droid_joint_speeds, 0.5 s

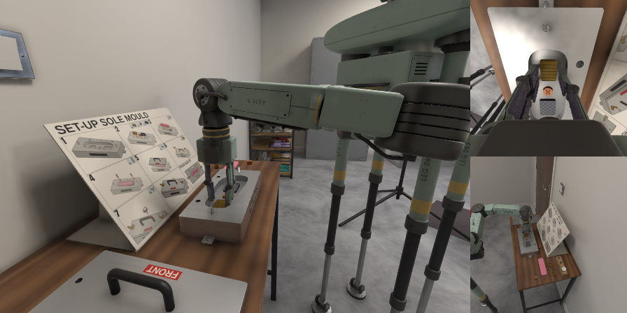R joints -52 97 80 114 79 96 66, 663 -48 861, 0 0 -100, 77 -64 0, 37. Torso joints 594. Base. Camera 826 409 1109, -40 -87 -29, -90 43 -4

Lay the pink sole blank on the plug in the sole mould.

[0.23, 0.19, -0.19, 0.03, -0.26, 0.07, -0.31, 0.54, 0.000, 0.000, 0.000, 0.000]
